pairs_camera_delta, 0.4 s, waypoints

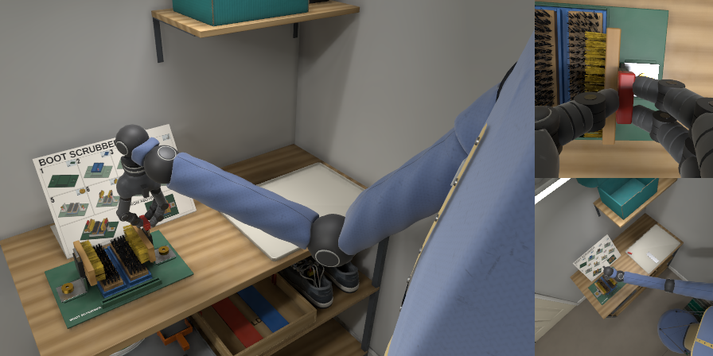R -333 112 1256, -7 76 65, 83 -32 46, 8, tips 0 -14 176, 15 16 177, -15 16 178. Base. Camera 901, 1 -86 -52

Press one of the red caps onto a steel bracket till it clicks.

position x=+0 y=+7 z=+4 rotation rx=+0.0 ry=+0.0 rz=+0.1 grip=-8 thumb thumb_x=+0 thumb_y=+30 thumb_z=-17 index index_x=+0 index_y=-27 index_z=-12 middle middle_x=+0 middle_y=-27 middle_z=-13 | base forward=+0 left=+0 turn_left=+0.0
